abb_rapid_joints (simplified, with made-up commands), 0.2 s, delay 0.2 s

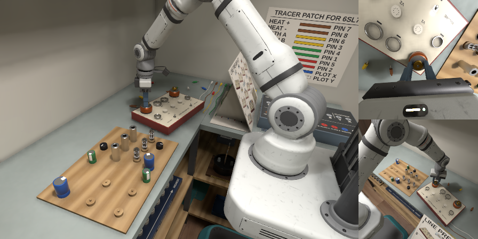R joints 20 43 94 0 43 131, 607 -195 93, 0 0 -100, -48 88 0, 30. Torso joints 521. Base. Camera 174 556 537, 29 -80 -52, -93 -37 6
MoveAbsJ [19.7,42.7,94.0,0.2,43.4,131.3], v10, fine, tool0;
g_MoveTo 30.0;
Set_torso [520.9];
Set_base [0.0,0.0,0.0];

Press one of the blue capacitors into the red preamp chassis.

MoveAbsJ [19.6,41.8,94.0,0.1,44.3,131.3], v20, fine, tool0;
g_MoveTo 35.8;
